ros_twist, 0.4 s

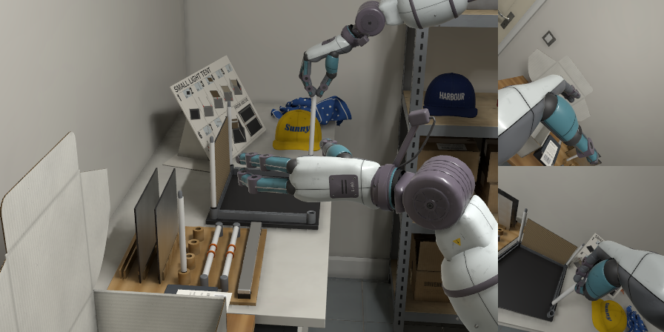R 473 -853 1075, 11 -6 -99, 95 -29 12, 0, tips 22 49 153, 34 67 154, 9 67 154. L 633 106 1259, 38 -92 -9, -92 -39 6, 119, tips 21 13 152, 30 -130 154, 6 -130 154. Base. Camera 723 1174 1685, -3 -92 -38, -100 3 -1

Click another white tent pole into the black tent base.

right_twist: {linear: {x: -0.021, y: -0.033, z: -0.018}, angular: {x: -0.01, y: 0.00, z: 0.00}}
right_gripper: {position: 0.001}
right_thumb: {thumb_x: 0.000, thumb_y: 0.000, thumb_z: 0.000}
right_index: {index_x: 0.000, index_y: 0.000, index_z: 0.000}
right_middle: {middle_x: 0.000, middle_y: 0.000, middle_z: 0.000}
left_twist: {linear: {x: 0.000, y: 0.000, z: 0.000}, angular: {x: 0.00, y: 0.00, z: 0.00}}
left_gripper: {position: 0.119}
left_thumb: {thumb_x: 0.000, thumb_y: 0.000, thumb_z: 0.000}
left_index: {index_x: 0.000, index_y: 0.000, index_z: 0.000}
left_middle: {middle_x: 0.000, middle_y: 0.000, middle_z: 0.000}
cmd_vel: {linear: {x: 0.000, y: 0.000}, angular: {z: 0.000}}
